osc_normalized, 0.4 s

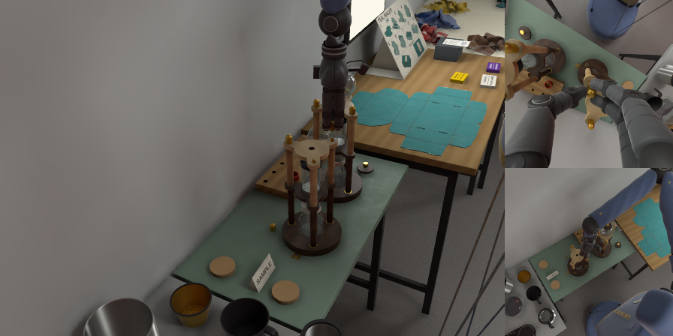R 571 -51 324, -2 5 -100, -40 91 5, 4, tips 0 -14 176, 15 11 178, -15 13 178. Base. Camera 163 998 946, 44 -70 -56, -87 -50 -7

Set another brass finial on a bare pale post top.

[0.004, -0.002, -0.055, -0.002, 0.008, -0.001, 1.00, 0.000, 0.000, 0.000, 0.000, 0.000, 0.000, 0.000, 0.000, 0.000, 0.000, 0.000, 0.000]
